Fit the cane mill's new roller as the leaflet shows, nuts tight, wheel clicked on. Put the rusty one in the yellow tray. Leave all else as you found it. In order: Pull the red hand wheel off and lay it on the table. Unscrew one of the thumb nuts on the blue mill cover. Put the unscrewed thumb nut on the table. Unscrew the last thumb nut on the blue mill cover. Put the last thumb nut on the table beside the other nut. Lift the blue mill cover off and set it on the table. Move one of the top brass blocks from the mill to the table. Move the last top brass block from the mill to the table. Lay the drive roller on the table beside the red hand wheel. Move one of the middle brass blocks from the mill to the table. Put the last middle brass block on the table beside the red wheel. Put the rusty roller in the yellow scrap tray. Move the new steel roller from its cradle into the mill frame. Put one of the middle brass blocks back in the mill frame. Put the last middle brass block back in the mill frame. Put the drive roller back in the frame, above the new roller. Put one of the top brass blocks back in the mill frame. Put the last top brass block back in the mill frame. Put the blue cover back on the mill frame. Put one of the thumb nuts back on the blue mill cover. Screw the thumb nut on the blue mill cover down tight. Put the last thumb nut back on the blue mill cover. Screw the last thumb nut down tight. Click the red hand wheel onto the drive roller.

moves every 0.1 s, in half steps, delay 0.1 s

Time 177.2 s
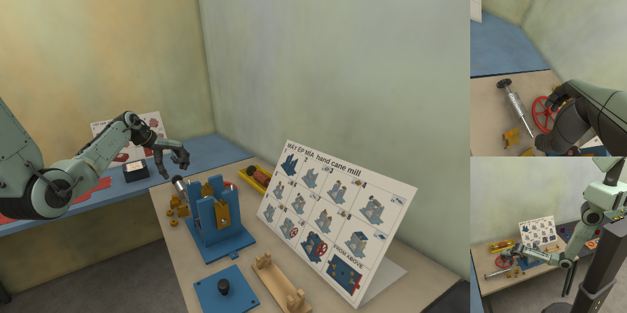C523 R429600468509600499566495575064t519515649i531598650m509598650r487548580e395555356

R485536579503530506500
R488542565503528506500
R492546552503526506500
R494550542503526506500
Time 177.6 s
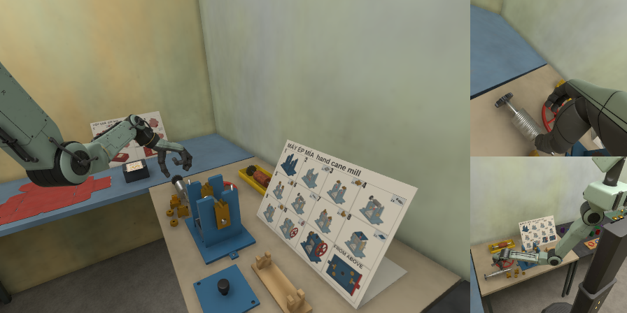C523 R426609485504600498581498558064t519515649i531598650m509598650r487548580e395548377

R497548531504524504500
R497548517503520503500
R498534507503512503500
R500512500501504501500
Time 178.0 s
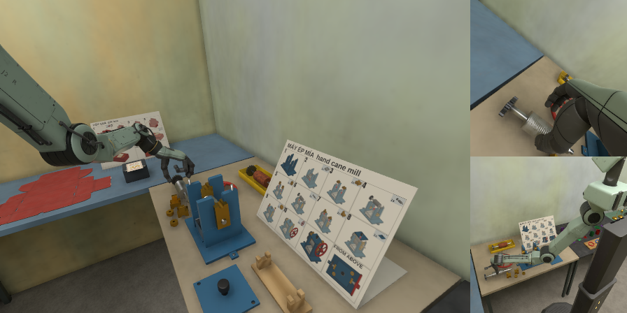C523 R425620491501600499590500544064t519515649i531598650m509598650r487548580e395541390

hold
hold
R504516499
R507534502
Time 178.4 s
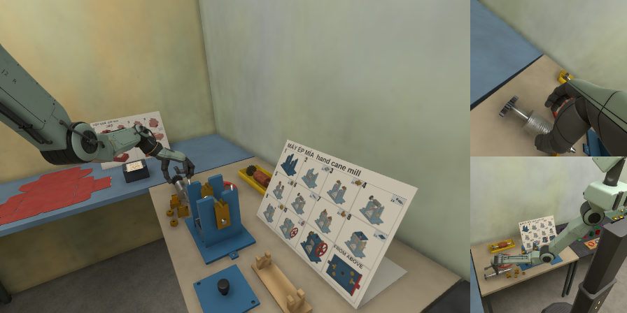C523 R425620491500600500590500543064t519515649i531598650m509598650r487548580e395541391

R506542500
R503542500
R501540499
R500532500
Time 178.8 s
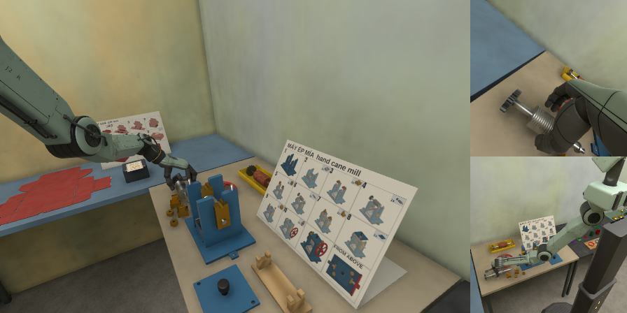C523 R426630491500600500590500543064t519515649i531598650m509598650r487548580e395538395

R499518499
hold
hold
hold
Rt500504500i500496500m500496500
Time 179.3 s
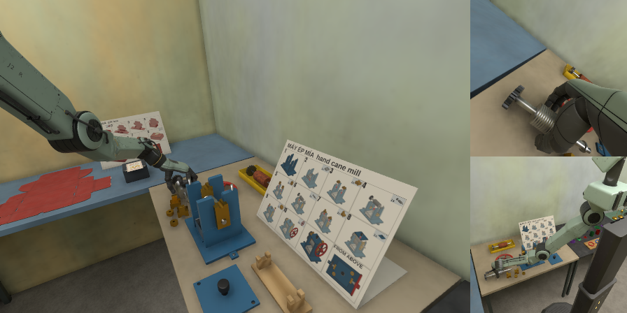C523 R426633491500600500590500543064t519515649i531598650m509598650r487548580e396536398

Rt500505500i500495500m500495500
Rt500505500i500495500m500495500
Rt500504500i500495500m500495500
R500500500t500504500i500495500m500495500
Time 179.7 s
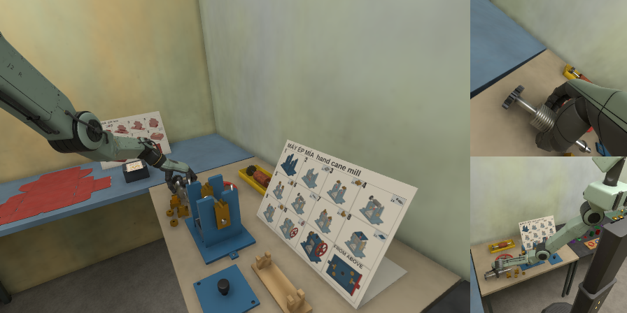C523 R426633491500600500590500543055t519519649i531593650m508593650r487548580e396536398

Ri500495500m500495500
Rt500504500i500495500m500495500
Rt500499500i500495500m500495500
Rt501506499i500497499m500497499
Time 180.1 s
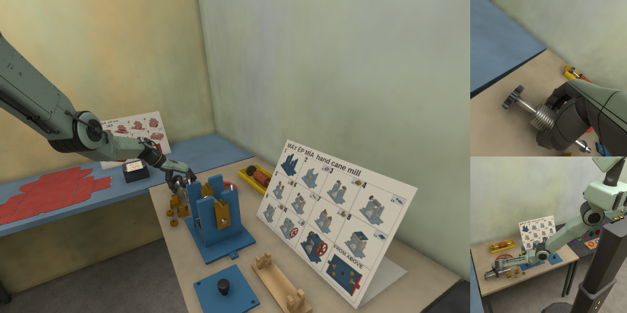C523 R426633491500600500590500543047t519522649i531587650m508587650r487548580e396536398

Rt502521496i499491498m499491497r500500497
Rt503535491i498485496m499485494r500500496
Rt503538489i498483496m499483494
R500486500t504538489i498481496m499481494r500500497
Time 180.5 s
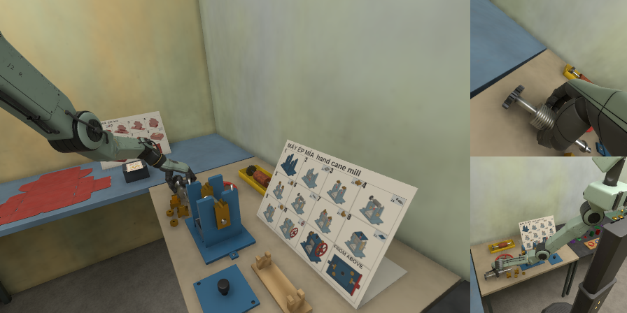C523 R426633491500600500590500543043t519524648i530586650m508586650r487549576e396536398

R501460499r500500497
R503430503i498480495m499481493r500500497
R503410500r500501497
R504398493t503538488r500501497
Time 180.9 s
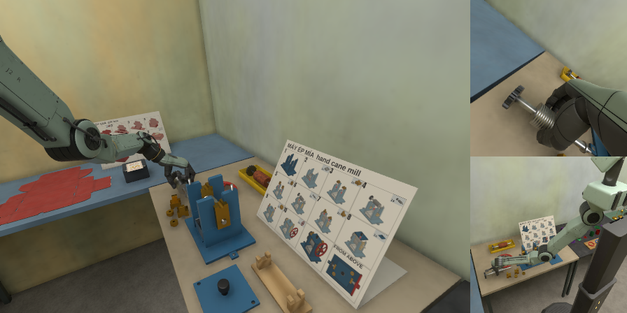C523 R426625491500600500590500543043t520524649i530586650m508586650r487549573e395540393

R509396486
R513396485r500501497
R520400472
R529402458
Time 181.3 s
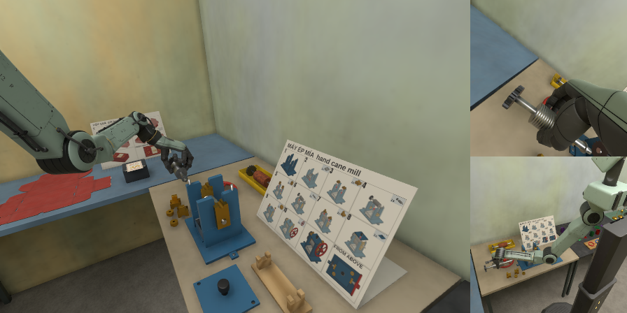C523 R428605487500600500590500543043t520524649i530586650m508586650r487550569e395545385

R539418440r500502498
R548436426
R555456416
R556468412
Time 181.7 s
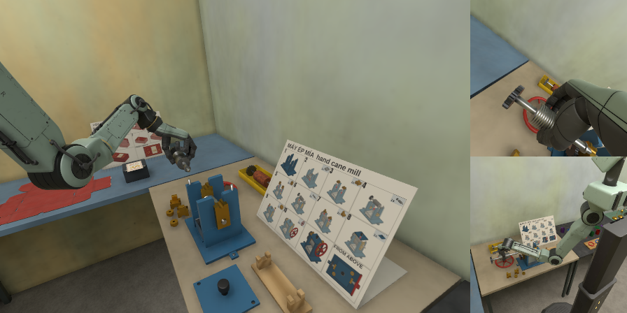C523 R437590473500600500590500544043t520524649i530586650m508586650r487552567e398549374

R558472410
R556472412
R556472412500500500500
R554474412
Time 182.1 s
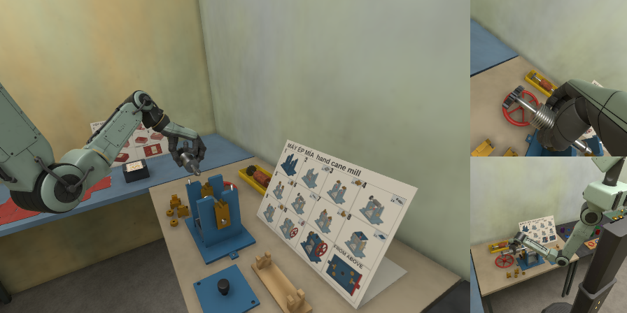C523 R449586454500600500590500544043t520524649i530586650m508586650r487552567e399554360

R556474412
R556474412499500499500
R555484413
R554496412
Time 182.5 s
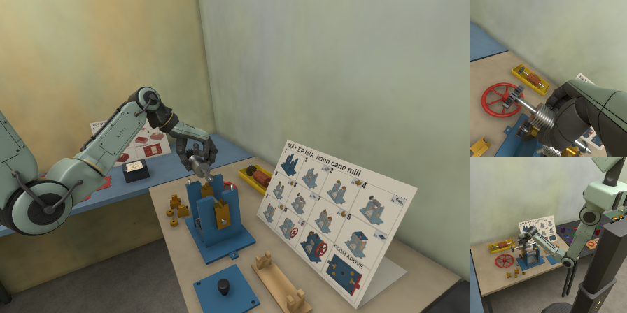C523 R462582435500600500590500544043t519524649i530586650m508586650r487552567e398556348

R542512431
R523526461
R509522483
hold
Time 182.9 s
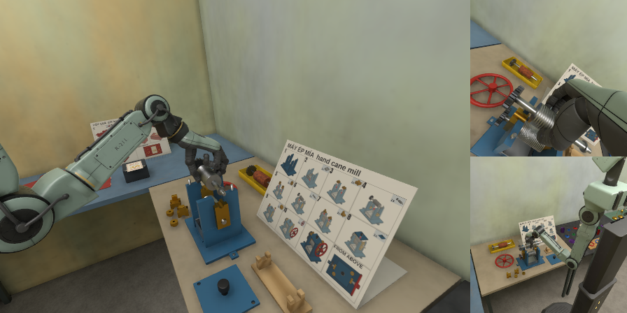C523 R469587422500600500590500544043t519524649i530586650m508586650r487552567e395557340

Rt502538488
hold
hold
hold
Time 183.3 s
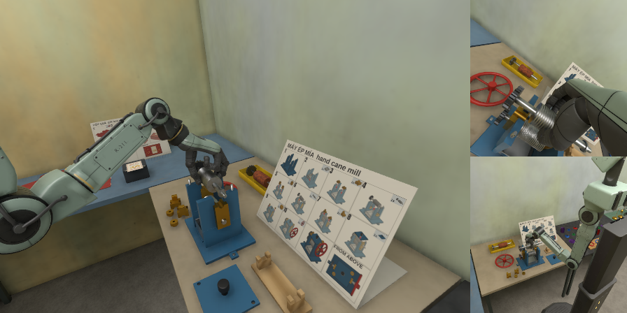C523 R469588422500600500590500544043t519524649i530586650m508586650r487552567e395557339

R499504499
R499518499
R500526497
R500526497
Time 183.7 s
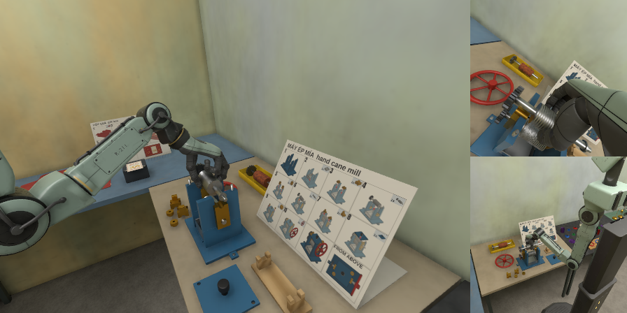C523 R470591422500600500590500544043t518524649i530586650m508586650r487552567e394557338

R499524499
R499522499
R499520499
R499516499
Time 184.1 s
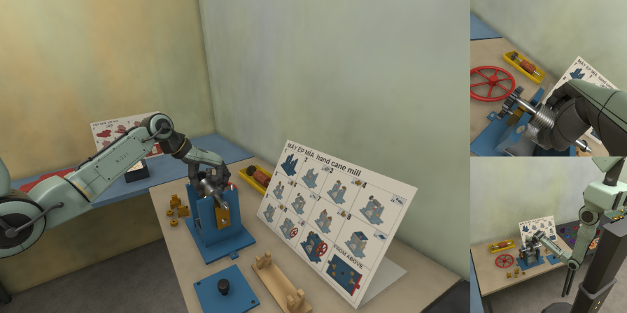C523 R470598422500600500590500544043t518524649i530586650m508586650r487552567e393557337

R499506499
hold
hold
R499500499t501520496i499490498m500490497
Rt501500500i500499500m500499500
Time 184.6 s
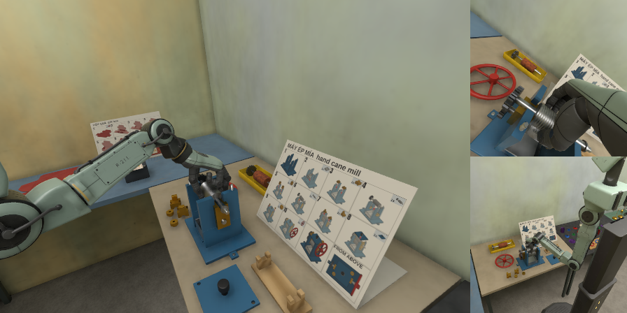C523 R470601422500600500590500544043t518524649i530586650m508586650r487552567e393557336

Rt500499500i500501500m500501500
hold
Rt500500499i500501500m500501500
Ri500501500
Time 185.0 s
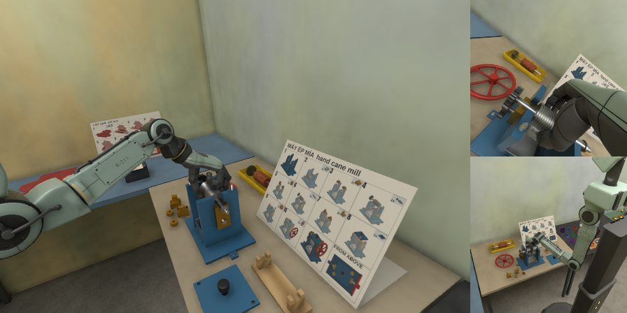C523 R470601422500600500590500544047t518522649i530588650m508588650r487552567e393557336

Rt500496500i500505500m500505500r500500501
R500498500t500493500i500509499m500508499r500498505
R500478500t501494500m500508499r500496508
R500458500t501498500i500503500m500503500r500497508
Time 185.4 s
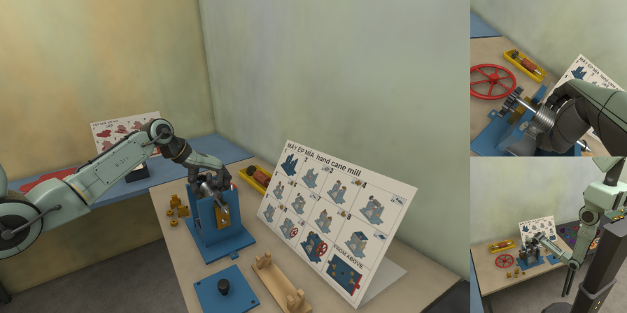C523 R469600421500600500590500544059t518517648i530594650m508594650r487551570e393557336

R500452500t501501500r500499507
R500458500r500500505
R500476500
R500492500
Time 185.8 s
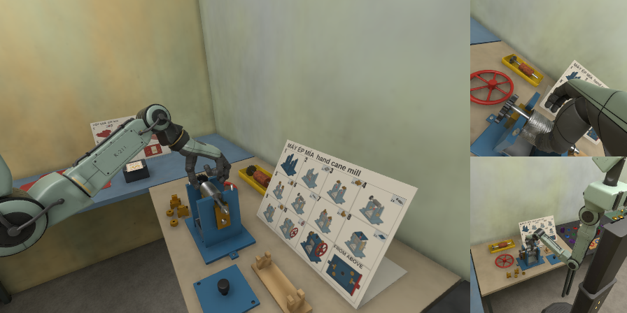C523 R469591422501600500590499544060t519517648i530596650m508596650r487549579e394557338

hold
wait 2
Rt500497501i500504501m500494498
Rt500488502i497514502m499475485
Rt500478501i493523500m499461463
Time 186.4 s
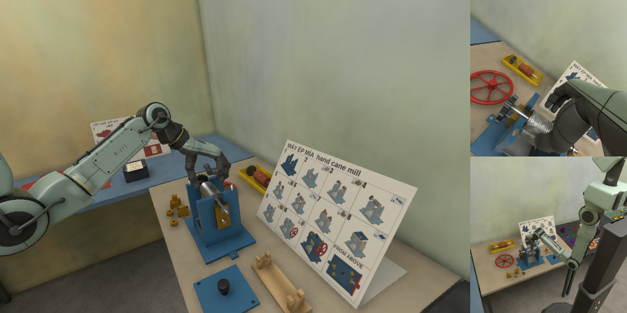C523 R469590421500600500590500544060t519516649i530597650m508594650r487549579e394557338

Rt500475498i493523497m500466453
Ri492515496m501483461
Rt500491498m501498479
Rm501499489
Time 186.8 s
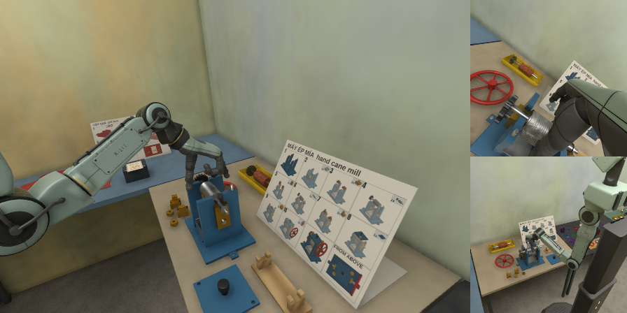C523 R469590421500600500590500544079t519490648i522623649m507553601r487549579e394557338

hold
Rm500499497
hold
hold
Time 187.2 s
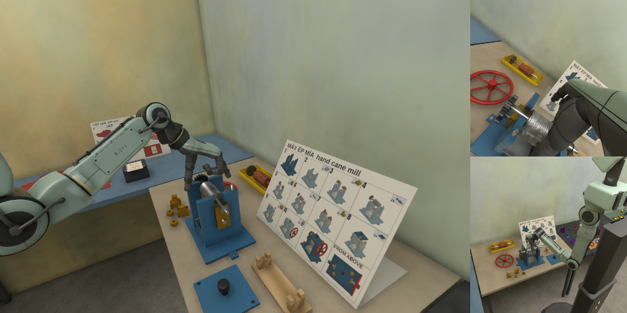C523 R469590421500600500590500544083t519487647i519625648m508552590r487549579e394557338

hold
R493490507499492499500t500508501i500490502
R483480517499482496500t500511501i500487502
R467480532497474494500t500513501i500485501
R453488546496468493500t500511500i500488500
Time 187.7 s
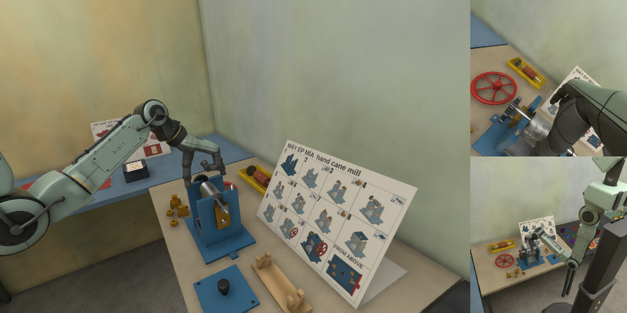C523 R467588424502600499586498552069t520496649i519614650m508553590r487549579e394557338

R443498556496466490500t500511500i500489500
R438506560497466491500t500511500i500490500
R435508560496466493500t500511500i500490500
R437508561496466493500t500511500i500489500
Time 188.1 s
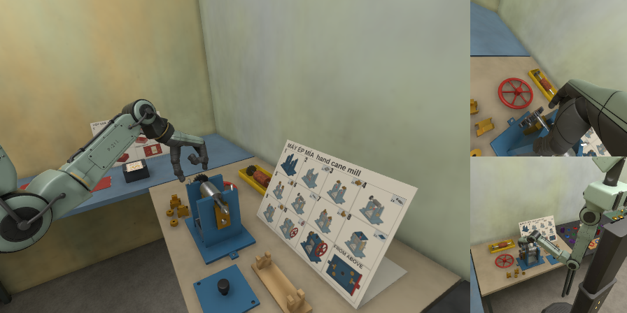C523 R454588436510599497569495572048t520510649i519600650m508553590r487549579e394557339

R437508561496466493500t500510500i500489500
R435508560499466493500t500510500i500489500
R434510561499464493500t500510500i501489500
R437510561496464493500t500510500i500495500
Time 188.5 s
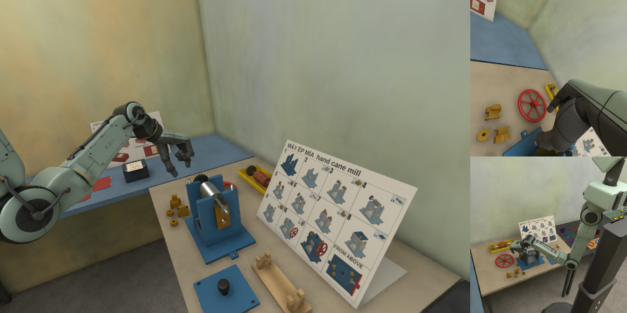C523 R440589450517598497548494588029t520522649i520587650m508552590r487549579e395557343

R443516556496466493500t500509500i500495500
R448524550499466493500t500502499i500495499m500500499
R457538539497466494500t501513497i502482496m500500497r500500498
R467548529496466493500t500501500i500499500m500500501r500500501
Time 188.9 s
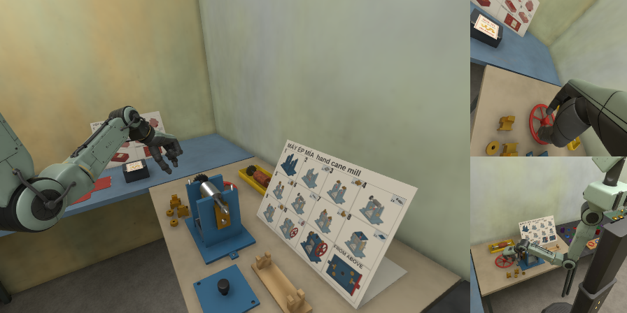C523 R428594462524597499523495597016t519531648i520579650m508552589r487549579e395556349

R474556522497466491500t501507499i501495499m500500499r500500499
R481564515499466493500t500496501i499508502m500500502r500500501
R487572510497466494500t500497501i499505501
R491576506496466493500m500500501r500500501
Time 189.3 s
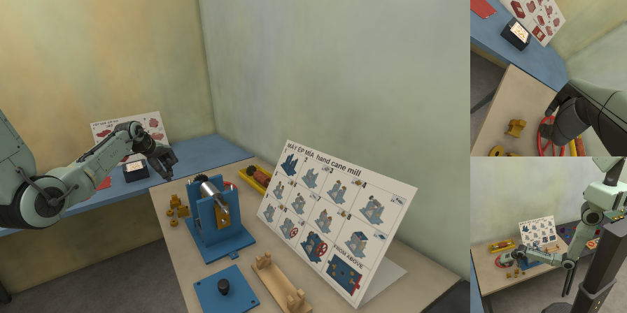C523 R423607467530595503497498600010t520536648i521576649m508552589r487549579e395556350

R497564503499472493500
R500548500500482497500
R500526497500490500500
hold
